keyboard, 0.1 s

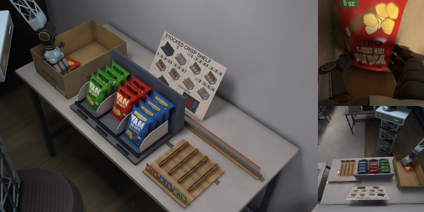R -569 1477 1687, 0 100 0, 84 0 -54, 98, tips 0 -59 176, 30 60 178, 0 62 179, -30 62 178. Base. Camera 1472, 0 72 70, 100 0 0

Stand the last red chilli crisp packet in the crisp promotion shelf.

> d1 x18 index 0 -1 0 middle 0 -2 0 ring 0 -1 0
